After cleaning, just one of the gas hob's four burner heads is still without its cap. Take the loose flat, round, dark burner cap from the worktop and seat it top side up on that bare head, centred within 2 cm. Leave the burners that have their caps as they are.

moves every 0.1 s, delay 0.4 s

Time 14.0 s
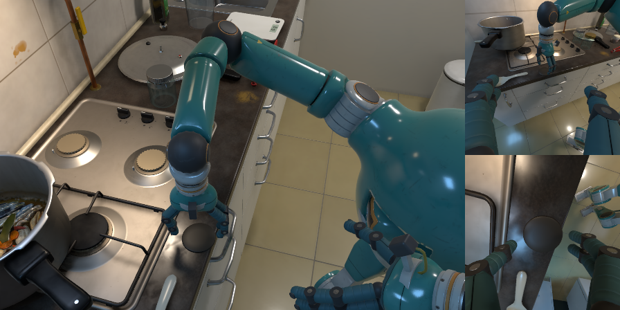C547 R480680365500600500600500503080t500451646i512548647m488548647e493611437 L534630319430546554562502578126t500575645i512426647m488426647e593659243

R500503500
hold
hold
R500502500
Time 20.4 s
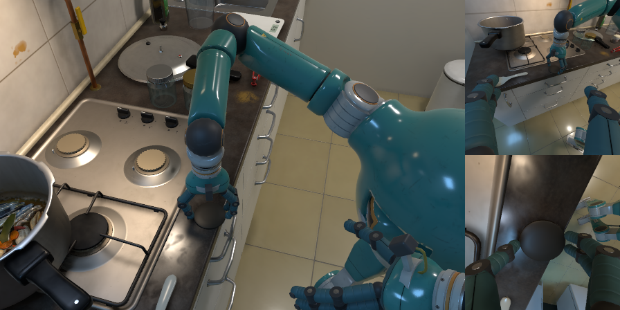C547 R486685379499600500599501511068t500456646i512542646m488542646e497615453 L534630319430546554562502578126t500575645i512426647m488426647e593659243

hold
hold
hold
R507502498
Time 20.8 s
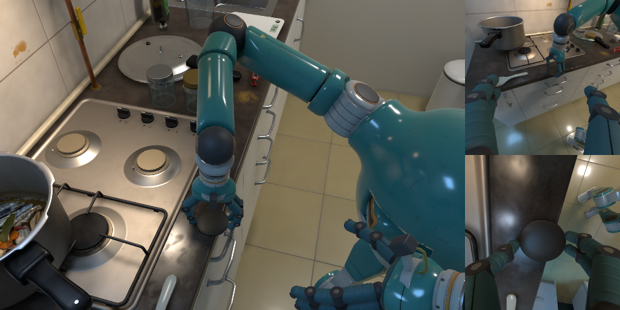C547 R488686375494600500600506499069t500455646i512542647m488542646e496613448 L534630319430546554562502578126t500575645i512426647m488426647e593659243

R514502496t500504500
R520502495
R521502494
R516502496
R511502498500499500500
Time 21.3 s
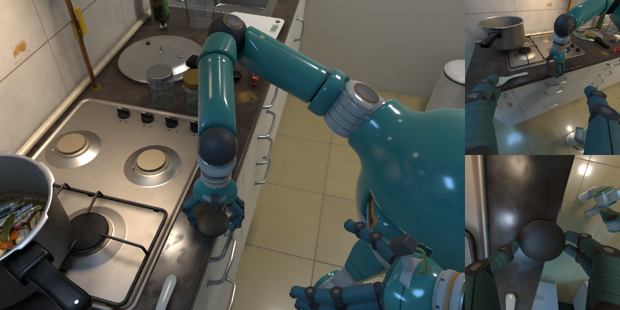C547 R489686374494600500600506499069t500455646i512541647m488541646e495613447 L534630319430546554562502578126t500575645i512426647m488426647e593659243

R506504499502499503500
R503505499503500506500
R502507499503500508500
R502507499504500509500
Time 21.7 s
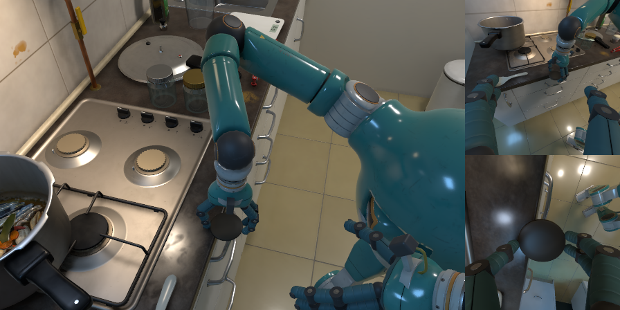C547 R496686372494600500600506499069t500455646i512541647m488541646e495612445 L534630319430546554562502578126t500575645i512426647m488426647e593659243

R501506499503500507500
R501505500502500504500
hold
R500503500
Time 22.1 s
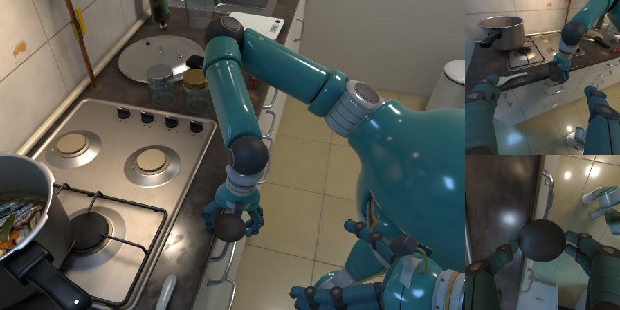C547 R498687372484599503599516500070t500455646i512541647m488542647e494611441 L534629319430546554562502578126t500575645i512426647m488426647e593659243

hold
hold
R499498501499500502500t500509500i500497500m500497500
R496493504498499504500t500513499i500494500m500494500e505495509
